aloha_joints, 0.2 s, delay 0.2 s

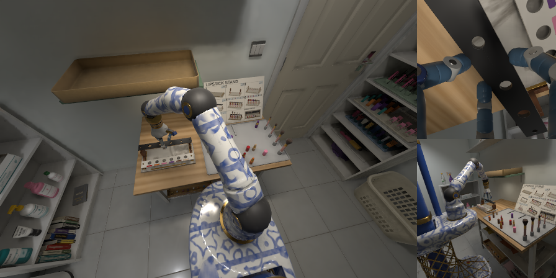R joints -19 48 21 81 -20 54 -75, 524 296 106, 1 0 -100, -50 87 0, 39, tips 0 -27 145, 31 16 146, -19 8 146. Torso joints 504. Base. Head -11 54. Camera 12 137 770, 58 -12 -80, -20 -98 0
[-0.335, 0.834, 0.371, 1.414, -0.342, 0.945, -1.301, 0.28, 0.000, -0.027, 0.145, 0.031, 0.016, 0.146, -0.019, 0.008, 0.146, 0.504, 0.000, 0.000, 0.000, -0.199, 0.934]

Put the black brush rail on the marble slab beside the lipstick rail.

[-0.343, 0.847, 0.370, 1.397, -0.342, 0.962, -1.299, 0.17, 0.000, -0.025, 0.145, 0.022, 0.012, 0.144, -0.012, 0.007, 0.143, 0.504, 0.000, 0.000, 0.000, -0.197, 0.934]
